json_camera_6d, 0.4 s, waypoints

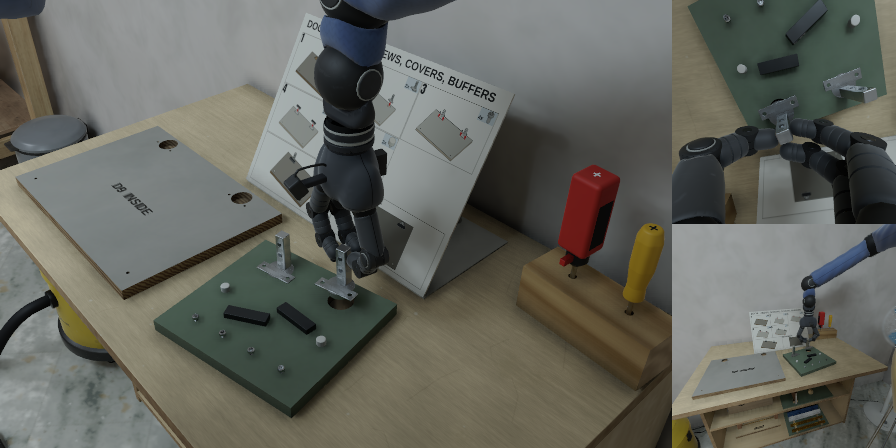R 18 47 928, 2 81 59, -46 -52 72, 5, tips 0 -17 159, 15 15 161, -15 6 158. Base. Camera 662, -1 -81 -59
{"arm": {"position": [0.018, 0.047, 0.928], "rotation": [-0.886, 0.286, -0.366, -0.464, -0.519, 0.718], "gripper": 0.005, "thumb": [0.000, -0.017, 0.159], "index": [0.015, 0.015, 0.161], "middle": [-0.015, 0.006, 0.158]}, "base": [0.000, 0.000, 0.000]}

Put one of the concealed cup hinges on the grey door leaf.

{"arm": {"position": [-0.029, -0.046, 1.030], "rotation": [-0.926, 0.231, -0.298, -0.377, -0.543, 0.751], "gripper": 0.000, "thumb": [0.000, -0.012, 0.156], "index": [0.015, 0.008, 0.157], "middle": [-0.015, 0.006, 0.158]}, "base": [0.000, 0.000, 0.000]}
